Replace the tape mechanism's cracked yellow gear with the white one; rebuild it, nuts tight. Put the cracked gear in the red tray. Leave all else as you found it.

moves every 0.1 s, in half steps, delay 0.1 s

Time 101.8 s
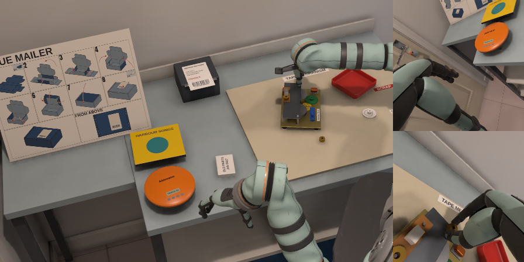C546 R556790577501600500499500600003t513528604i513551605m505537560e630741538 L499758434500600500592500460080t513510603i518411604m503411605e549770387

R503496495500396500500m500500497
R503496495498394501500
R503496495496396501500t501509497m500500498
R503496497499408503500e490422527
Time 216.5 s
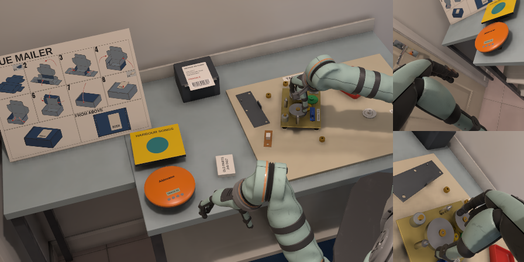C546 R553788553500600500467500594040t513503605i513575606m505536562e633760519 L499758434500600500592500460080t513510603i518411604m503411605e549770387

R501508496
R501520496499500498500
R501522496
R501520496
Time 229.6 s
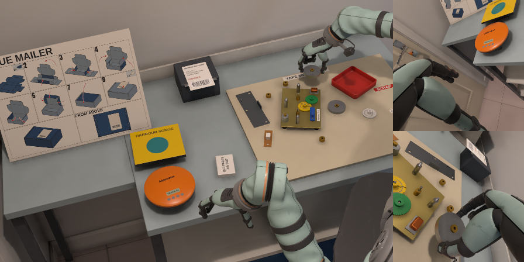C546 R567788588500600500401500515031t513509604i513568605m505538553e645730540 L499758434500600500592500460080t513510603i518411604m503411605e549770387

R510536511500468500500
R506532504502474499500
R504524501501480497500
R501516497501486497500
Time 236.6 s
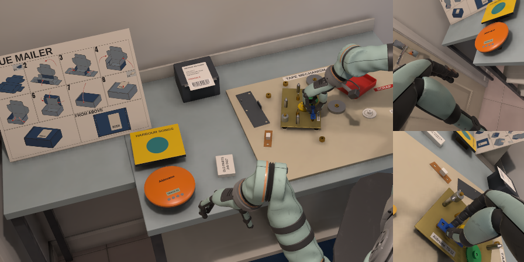C546 R563794550499600500401499514000t513532604i514546605m505537557e656734532 L499758434500600500592500460080t513510603i518411604m503411605e550770388

hold
hold
Rm500500498
R497490492
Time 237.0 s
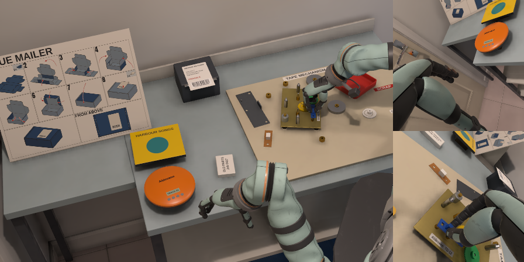C546 R563793549499600500401499514000t513532604i514546605m505537555e656734532 L499758434500600500592500460080t513510603i518411604m503411605e550770388

R492482484
R484480465502502499500
R473482439
R468492422501504502500e482546479
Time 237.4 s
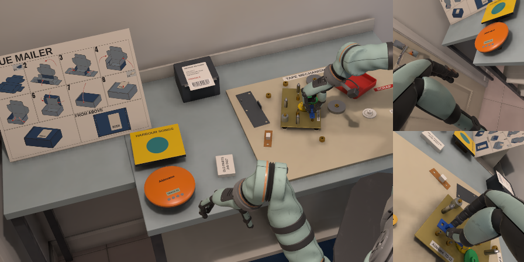C546 R561791546499600500401499514000t513532604i514546605m505537553e655734532 L499758434500600500592500460080t513510603i518411604m503411605e550770388

R463506415e477564468
R466520425501502502500
R476532447501502502500
R488534470501502502500
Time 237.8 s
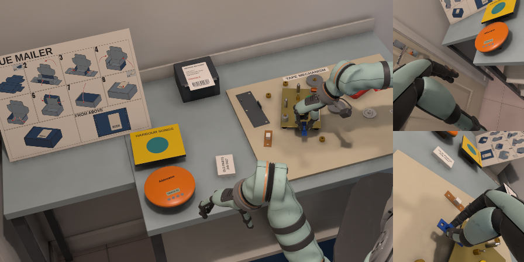C546 R553792529498600501401498517000t513532604i514546605m505537553e650746526 L499758434500600500592500460080t513510603i518411604m503411605e549770388

R497530486
R500522494
R501514497
R501506497
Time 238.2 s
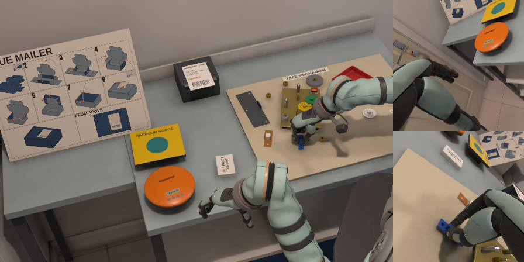C546 R551800526498600501402498517000t513532604i514546605m505537553e649752521 L499758434500600500592500460080t513510603i518411604m503411605e549770388

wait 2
Rt501505499i501494498
Rt501500500i500499500
Rt500499500i500501500
Rt500498500i500502500
Rt500498500i500502500
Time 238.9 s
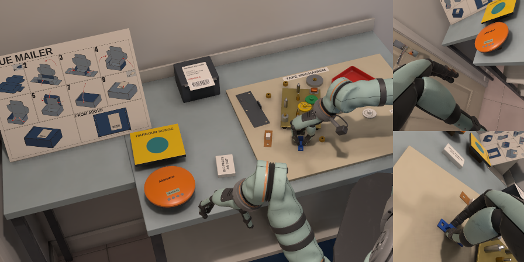C546 R551801526498600501402497517000t513531604i514547606m505537553e649752521 L499758434500600500592500460080t513510603i518411604m503411605e550770388

Rt500497500i500503500
Rt500497500i499503500
Rt500498500i499504500m500500502
Rm500499506
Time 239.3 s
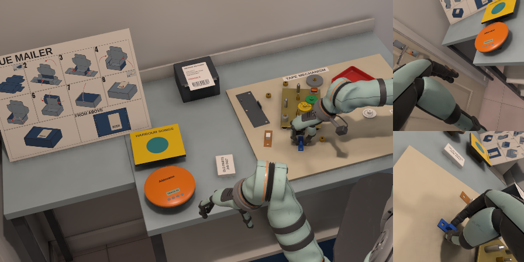C546 R551801526498600501402498517003t512528604i513550606m505537553e649752521 L499758434500600500592500460080t513510603i518411604m503411605e549770388

Rt500499500m500500505
R501492497m500500503
R501488497m500500502
R499480498m500500502
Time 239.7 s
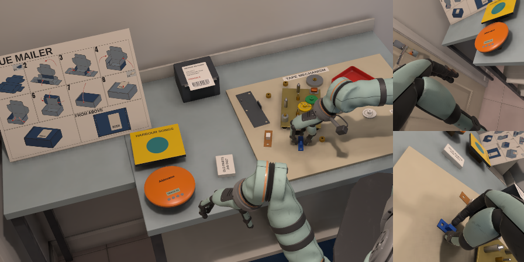C546 R551800526498600501402498517005t512527604i513553606m505537558e649752521 L499758434500600500592500460080t513510603i518411604m503411605e549770388

R499472498
R501462497m500500502
R501452497m500500502
R501450497
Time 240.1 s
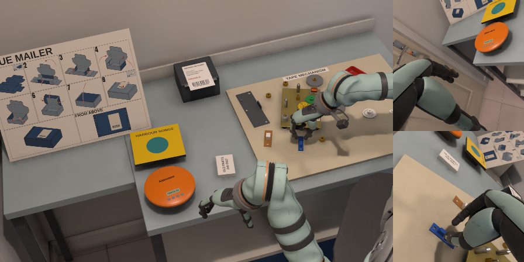C546 R551794526498600501402497517005t512527604i513553606m505536561e649750523 L499758434500600500592500460080t513510603i518411604m503411605e549770388

R501456497
R501470497m500500501
hold
hold
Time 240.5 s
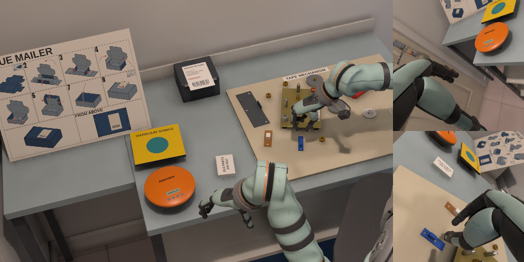C546 R552786526498600501402498517005t512527604i513553606m505536562e649746527 L499758434500600500592500460080t513510603i518411604m503411605e549770388

hold
Rt500498501i500502500
Rt500491502i499511501
Rt500478502i499524501
Rt500469500i500531499
Rt501471497i501526497
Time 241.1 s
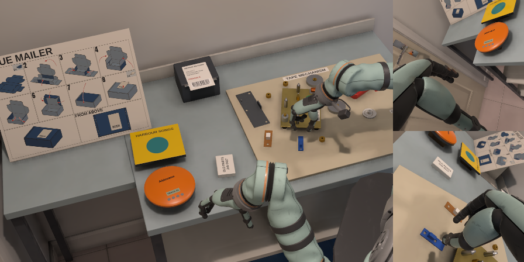C546 R552786526498600501402498517019t512518606i512563607m505536562e649746527 L499758434500600500592500460080t513510603i518411604m503411605e549770388

hold
Rt500492498
hold
hold
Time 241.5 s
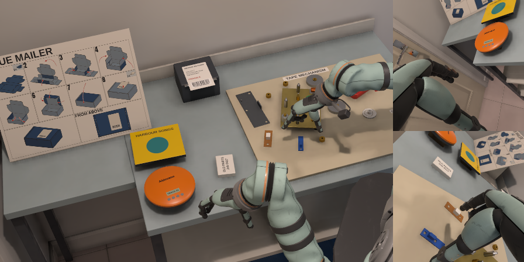C546 R552786526498600501402498517059t513490604i513588604m505536562e649746527 L499758434500600500592500460080t513510603i518411604m503411605e549770388

R504496511500506500500t500506501i500495501
R509496527500512500500t500509499i499490498
R515496546500518500500t500512494i500489495
R521496563499522498500t500513488i500488488
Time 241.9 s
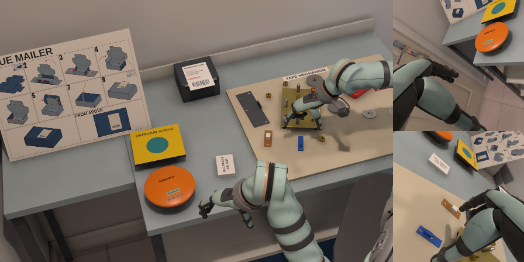C546 R552786529498600501402498522052t513495604i513583605m505536562e649746527 L499758434500600500592500460080t513510603i518411604m503411605e549770388

R525496576499528498500t500511488i500489489
R529496585502532499500t500511491i500490492e513494496
R530498589502532499500t501511496i501490497e509496497
R529500587499532498500t501510498i501491499e504496501
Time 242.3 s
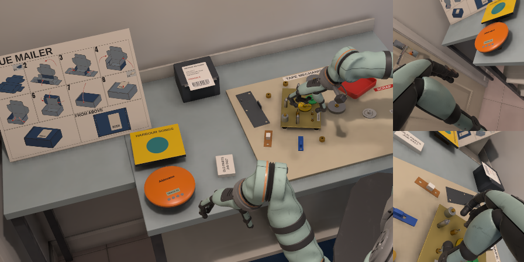C546 R558786545499600501409499541029t513510592i513568592m505536562e653743527 L499758434500600500592500460080t513510603i518411604m503411605e549770388

R526504578499530498500t501510500i501495500
R522510566502528499500i501495500
R515516546502520499500t500499500i500499499
R508518523502514499500i500496499m500500499
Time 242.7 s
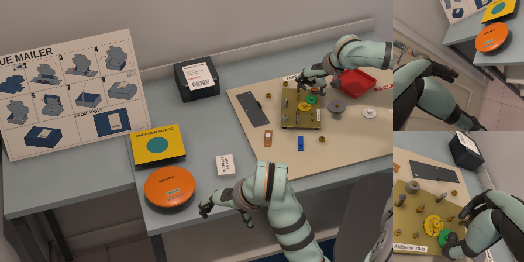C546 R563788563500600500420500561014t514522591i514559592m505536562e653743527 L499758434500600500592500460080t513510603i518411604m503411605e549770387

R503510508t500497500i500497500m499500500
R502502499t500503500
R501498497500500500500t500501499i500499500
Rt500504499i500497499m500500499
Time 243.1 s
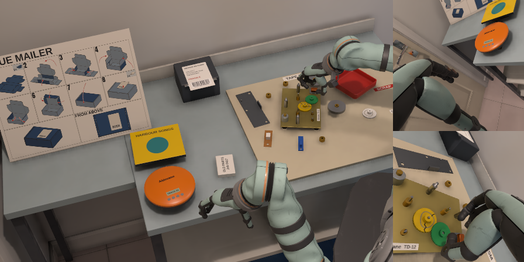C546 R564791567500600500424500565014t514520591i514556591m505536562e652744527 L499758434500600500592500460080t513510603i518411604m503411605e549770387

R501496497t500500499i500499500m501500500
R501498497t500502500i500498500
R501508497i500501501
R503520497
R503524495
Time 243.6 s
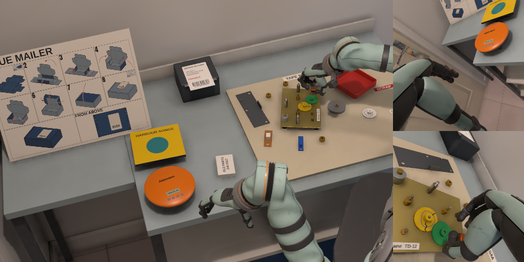C546 R564792567500600500424500565010t514523590i515554591m506536562e651745526 L499758434500600500592500460080t513510603i518411604m503411605e549770387

R501522496i500501500
R499518498
R499512498
R501504497
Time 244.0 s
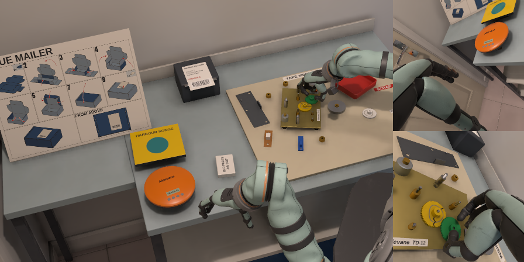C546 R564798566500600500424500565010t514523590i515556592m506536562e651747525 L499758434500600500592500460080t513510603i518411604m503411605e549770387

hold
hold
hold
Rt500505500i500495500
hold
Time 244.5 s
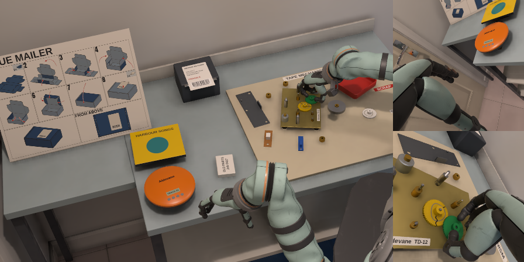C546 R564799566500600500424500565010t514523590i515556592m506536562e651748524 L499758434500600500592500460080t513510603i518411604m503411605e549770387

Ri501495500
Ri501495500
Ri501495500
Ri500495500
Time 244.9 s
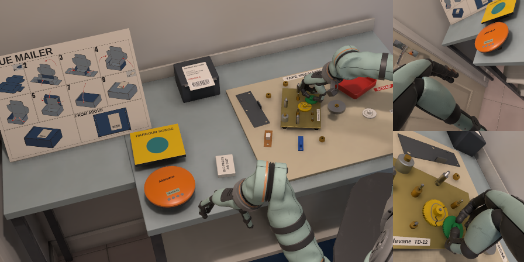C546 R564799566500600500424500565002t514528590i515549592m506536562e651748524 L499758434500600500592500460080t513510603i518411604m503411605e549770387

Rt501497500i500499499
Rt501501499i500497498
R501498497t501502499i501496497m500500497
Rt500504498i501495497
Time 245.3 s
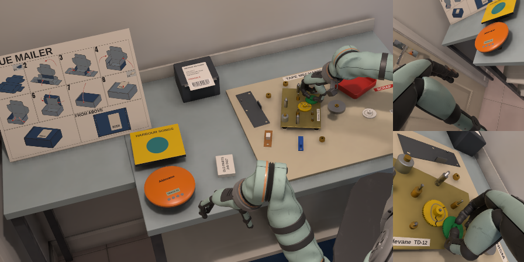C546 R564799567500600500424500565002t515527590i515548592m506536562e650748524 L499758434500600500592500460080t513510603i518411604m503411605e549770387

Rt500503499i501495498
Rm500500497
hold
Rt500503499m500500497
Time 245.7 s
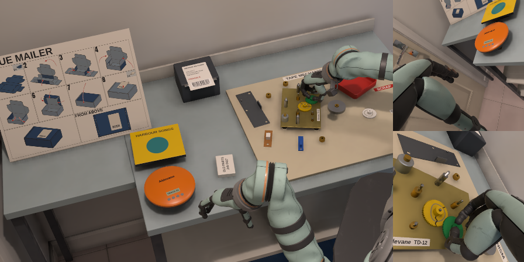C546 R564799567500600500424500565002t515528590i515548592m506536558e650748524 L499758434500600500592500460080t513510603i518411604m503411605e549770387

R501494497t500504499i501494497m500500497
R501490497t500505498i501493496
R501484497m500500498
R501476497t501507497i502492496m500501498
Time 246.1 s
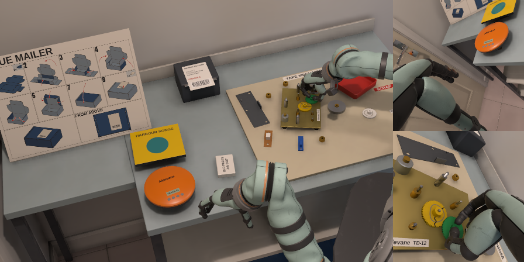C546 R564798567500600500424500565002t515528590i515547592m506536555e651747525 L499758434500600500592500460080t513510603i518411604m503411605e549770387

R501478497
R501488497
hold
Rt500508496
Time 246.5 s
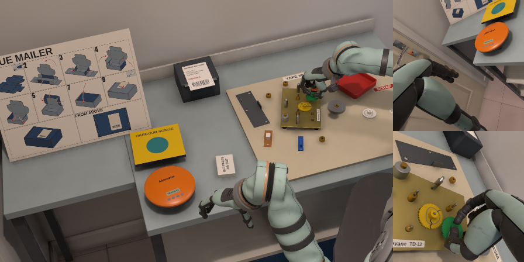C546 R564795566500600500424500565002t515528590i517547592m506537553e651746525 L499758434500600500592500460080t513510603i518411604m503411605e550770387

Ri500492495
R504492494500498500500
R510484486501494502500
R520480472501488502500t501509496
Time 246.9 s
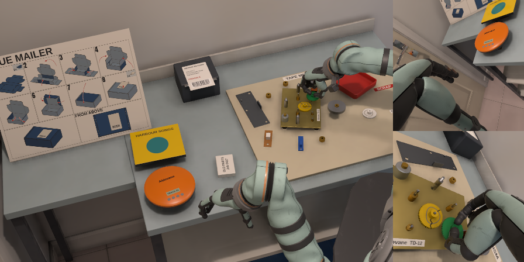C546 R565795566500600500424500564002t515527591i516547592m506537553e652746525 L499758434500600500592500460080t513510603i518411604m503411605e549770387

R534482457500480500500
R546488442500476500500
R555494431499472503500
R556504428499470503500
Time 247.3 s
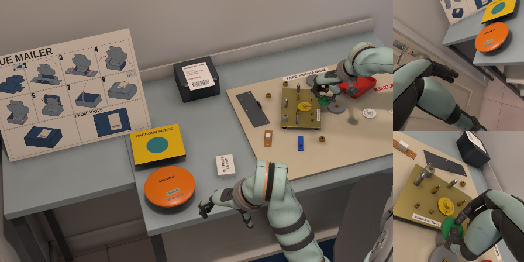C546 R573792556499600500415499552002t515527591i516546592m506537553e661740523 L499758434500600500592500460080t513510603i518411604m503411605e550770387

R552514434498470501500
R541524446498474501500e536476475
R527532466498482501500
R513530483498488501500
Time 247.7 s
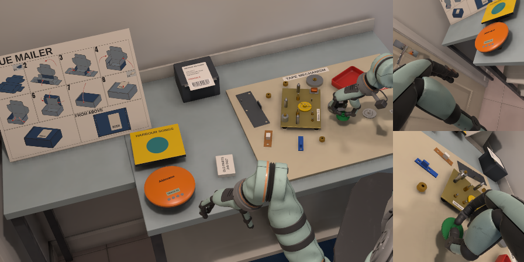C546 R583796543498600500406498533002t515527591i516546592m506537553e673733516 L499758434500600500592500460080t513510603i518411604m503411605e549770387

R506524492498490501500
R501516497500494500500
R499512498
R499506498
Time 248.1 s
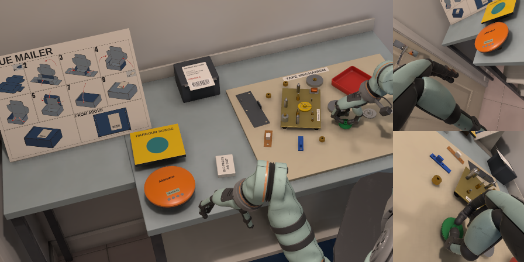C546 R584802542498600499404498528002t515527591i516546592m506537553e673732516 L499758434500600500592500460080t513510603i518411604m503411605e549770387

hold
R501500497
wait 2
R501498497t501505498i501496498
R501496497t500501500i500499500
R501490497t500499500i500501500
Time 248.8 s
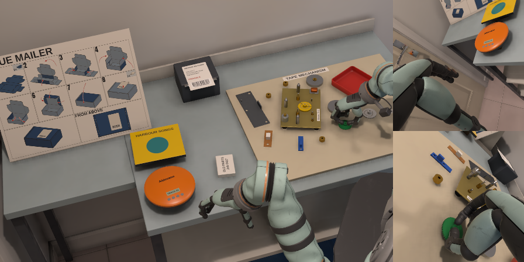C546 R584802542498600499404498528002t515527591i516547592m506537553e673733516 L499758434500600500592500460080t513510603i518411604m503411605e549770387

R499482498500498500500t500498500i500502500
R497470499500494500500t500497500i500503500
R492460503500490500500t500493500i499509500m500499503
R477450514502482499500t499489501i498513500m500499506
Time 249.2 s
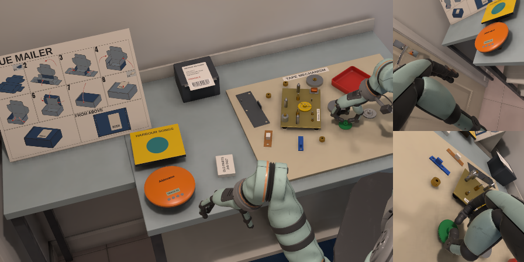C546 R584799542498600499403498526004t515526591i516548592m506537553e673730518 L499758434500600500592500460080t513510603i518411604m503411605e549770387

R459444529502474499500t497486500i498517499m500499506e462442570
R436458542501468497500t498487501i498515499m500500505e437456578
R421476554501466497500t499493499m499500504
R420490556502468499500t500497500
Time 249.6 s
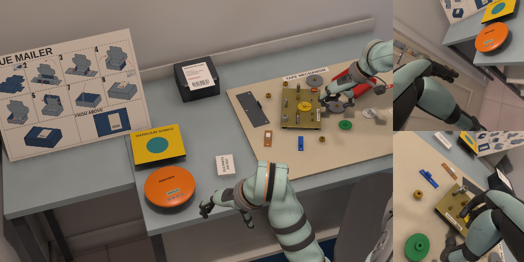C546 R576789548499600499400499507026t512512591i514565592m506536559e665719532 L499758434500600500592500460080t513510603i518411604m503411605e549770387

R428500549502472499500
R448508534501478502500
R470512518501484502500
R487508506
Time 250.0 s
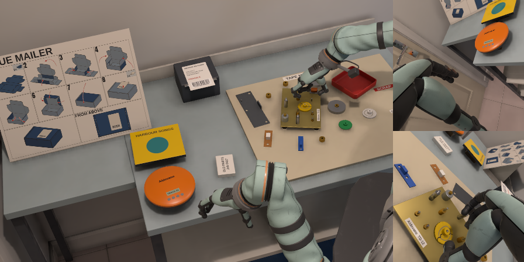C546 R560790559500600500401500486031t512509591i513570591m505536562e648724541 L499758435500600500592500460080t513510603i518411604m503411605e549770387

hold
hold
hold
R503512497
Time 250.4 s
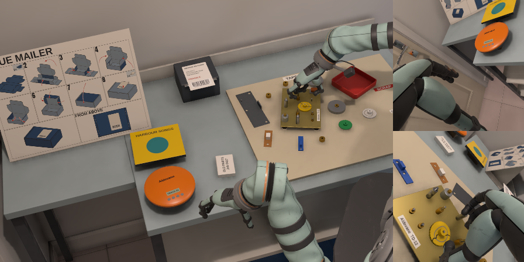C546 R558791560500600500402500483031t512509591i513570591m505536562e646726541 L499758434500600500592500460080t513510603i518411604m503411605e550770387

R503528497
R501534496
R501532497
R501524497
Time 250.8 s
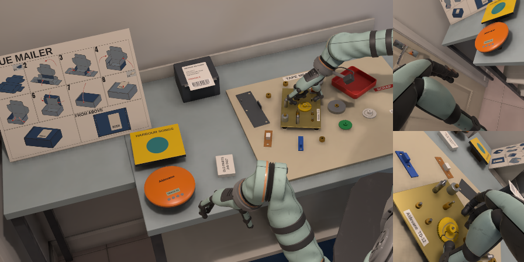C546 R559798560500600500401500483031t512509591i513570591m505536562e645730540 L499758434500600500592500460080t513510603i518411604m503411605e549770387

R501514497
R501506497
hold
hold
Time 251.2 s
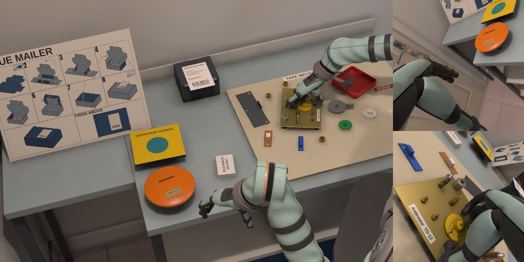C546 R559801560499600500401500483031t513509591i513570591m505536562e644733539 L499758434500600500592500460080t513510603i518411604m503411605e550770387

Rt501504499i501495500
hold
R499496498i500495500
Rt500505500i500495500
Rt500504500i500495500
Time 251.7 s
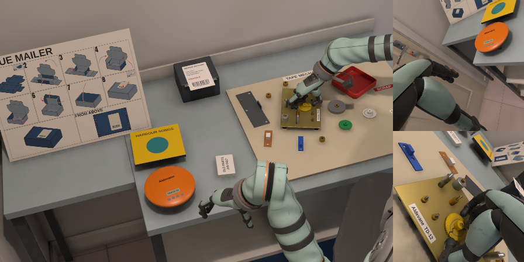C546 R559801560500600500401500483026t513513590i514565591m505536562e644733539 L499758434500600500592500460080t513510603i518411604m503411605e549770388

Ri500495500
Rt500499500i500499500
R501498497t500501500i500498499
Rt500502500i500497499m501500498
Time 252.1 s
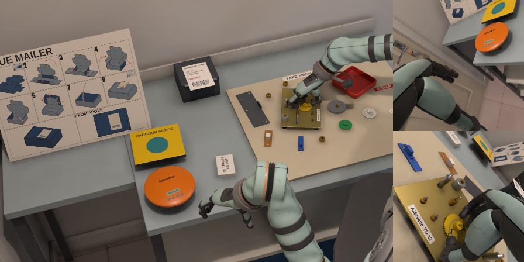C546 R558801560499600500401500483021t513515591i514561591m505536562e644733539 L499758434500600500592500460080t513510603i518411604m503411605e550770387

Rt501503499i501496499
Rm500500497
Rt500503499
R501496497i501495499m500500498
R501494497t500504499i501494499m500500498
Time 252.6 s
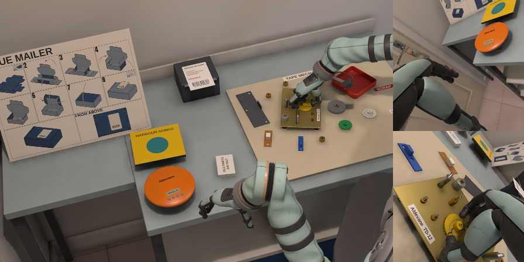C546 R558801560499600500401500483021t514515591i514562591m505536559e644733539 L499758434500600500592500460080t513510603i518411604m503411605e549770387

R501488497t500505499i501492498m500500498
R501484497t500506499m500500498
R501480497t500507498i501491497m500500498
R501476496
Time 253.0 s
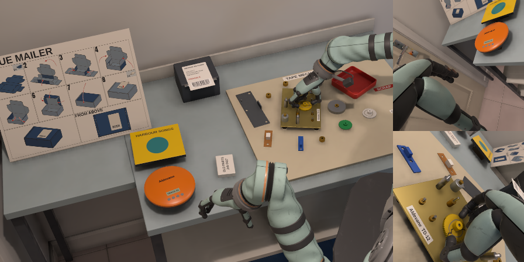C546 R558800560500600500401500483021t514515591i514561592m505536557e644732539 L499758434500600500592500460080t513510603i518411604m503411605e550770388

R501480496t500508498i501490497m500500498
R501488497
hold
Rm500501498
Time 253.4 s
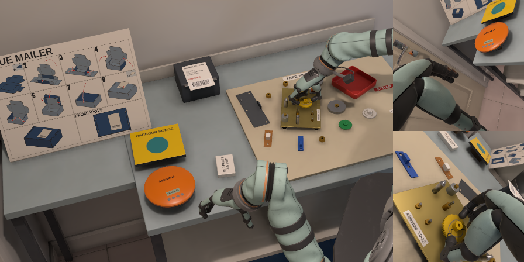C546 R559796560500600500401500483021t513515591i514561592m505536555e645730540 L499758434500600500592500460080t513510603i518411604m503411605e550770387

hold
R504492501
R515484506500502500500
R533482516500506500500
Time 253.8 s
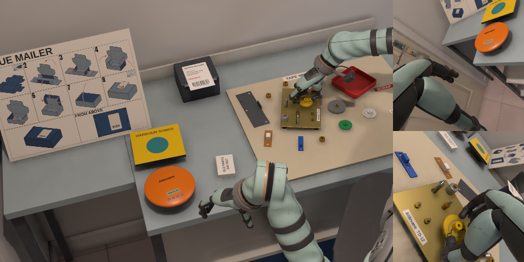C546 R559796561500600500401500483021t513515591i514561592m505537553e645729540 L499758434500600500592500460080t513510603i518411604m503411605e550770387

R553486531497512499500
R569492542497514499500
R579494547498516501500
R585496552498518501500
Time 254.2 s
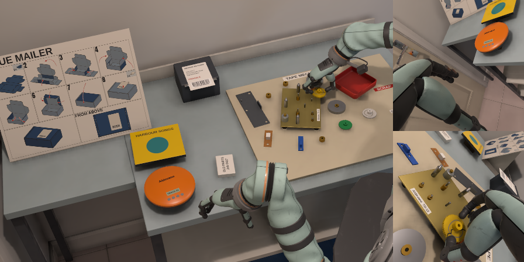C546 R572794569500600499400500492021t513515591i514561592m505537553e652725539 L499758434500600500592500460080t513510603i518411604m503411605e550770387

R587498551497518499500
R582500549497516499500
R574502545498514501500
R560506535498512501500
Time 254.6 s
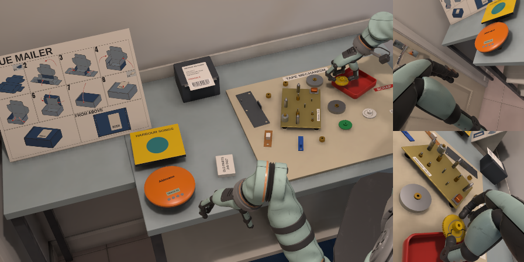C546 R590794580499600496400499505021t513515591i514561592m505537553e659724534 L499758434500600500592500460080t513510603i518411604m503411605e549770387

R541510522500510500500
R521508512500506500500
R508502504
hold
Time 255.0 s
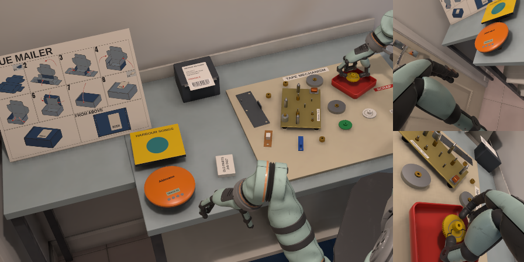C546 R598796585498600495401499511021t513515591i514561592m505537553e661726532 L499758434500600500592500460080t513510603i518411604m503411605e549770387

R499496496501500497500
hold
R501496497
R502502499
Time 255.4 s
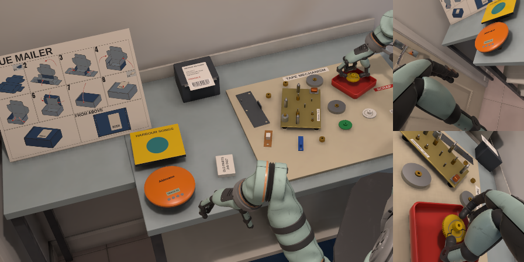C546 R598796585499600495401500511021t513515591i514561592m505537553e661725532 L499758434500600500592500460080t513510603i518411604m503411605e549770387

R504516501501500502500
R504522499
R503522497
R501518497
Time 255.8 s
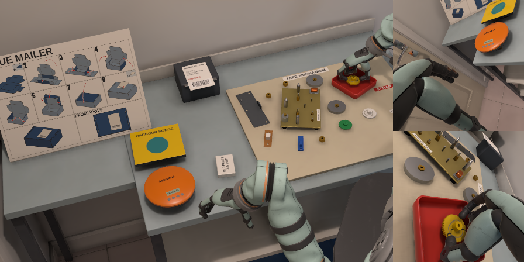C546 R598800585498600495401499511021t513515591i514561592m505537553e660728532 L499758434500600500592500460080t513510603i518411604m503411605e549770387

R501512497
R501506497
hold
hold
